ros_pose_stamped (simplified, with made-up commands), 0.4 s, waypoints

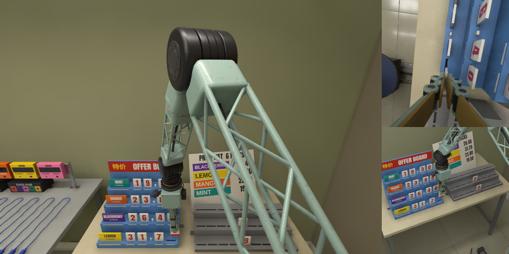R 694 289 125, 0 -2 -100, 100 0 0, 4. Base. Camera 73 210 857, 94 0 -34, 0 -100 0
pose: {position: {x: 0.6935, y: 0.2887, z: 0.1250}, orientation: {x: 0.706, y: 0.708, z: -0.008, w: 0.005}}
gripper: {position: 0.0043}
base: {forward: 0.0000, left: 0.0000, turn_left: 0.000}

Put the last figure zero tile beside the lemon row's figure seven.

pose: {position: {x: 0.6920, y: 0.3092, z: 0.1008}, orientation: {x: 0.706, y: 0.708, z: 0.001, w: 0.000}}
gripper: {position: 0.0000}
base: {forward: -0.0001, left: 0.0000, turn_left: 0.000}
